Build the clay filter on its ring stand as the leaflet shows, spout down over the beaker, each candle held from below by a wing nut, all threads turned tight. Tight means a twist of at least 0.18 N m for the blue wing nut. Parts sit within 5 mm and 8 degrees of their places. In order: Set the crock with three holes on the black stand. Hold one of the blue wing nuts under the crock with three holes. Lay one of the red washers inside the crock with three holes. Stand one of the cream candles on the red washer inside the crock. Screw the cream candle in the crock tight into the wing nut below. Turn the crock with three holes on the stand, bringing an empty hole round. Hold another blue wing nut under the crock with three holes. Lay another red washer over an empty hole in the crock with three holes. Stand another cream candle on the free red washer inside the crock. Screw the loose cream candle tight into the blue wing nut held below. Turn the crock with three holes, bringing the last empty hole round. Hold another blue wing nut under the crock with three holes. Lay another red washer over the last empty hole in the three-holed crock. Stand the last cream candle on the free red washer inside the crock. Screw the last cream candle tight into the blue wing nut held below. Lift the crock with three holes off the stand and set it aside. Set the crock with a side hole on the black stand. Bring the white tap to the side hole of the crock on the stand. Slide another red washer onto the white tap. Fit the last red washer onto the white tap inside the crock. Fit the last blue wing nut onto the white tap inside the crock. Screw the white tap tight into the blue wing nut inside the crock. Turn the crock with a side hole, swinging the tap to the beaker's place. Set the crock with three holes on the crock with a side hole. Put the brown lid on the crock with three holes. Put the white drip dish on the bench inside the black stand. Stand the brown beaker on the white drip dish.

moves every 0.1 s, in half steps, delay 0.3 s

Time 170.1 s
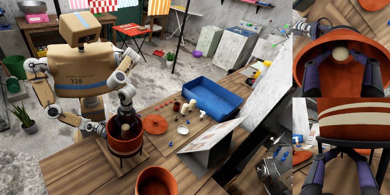C540 R486700388589482459459502409000t500493645i500507646e373689423 L491671386499600500600501510048t500531646i500466646e489599443

L501498504498568501500t500478493i500533488
L501498504500602500500t500481494i500529491
L498498504500612500500t500486496i500522494e495494504
L497498503500590500500t500490497i500517496
L497498503500544500500t500492499i500513498
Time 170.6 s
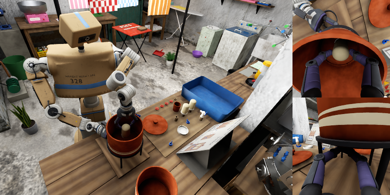C540 R486700388590482459459502409000t500493645i500507646e373689423 L491671386499600500600501499041t500527645i500470646e489596445

Lt500494499i500510498
Lt500495499i500509498
L498498504t500496499i500507499
L498498504497500500500t500498500i500504500
L497498505497502500500t500499500i500501500
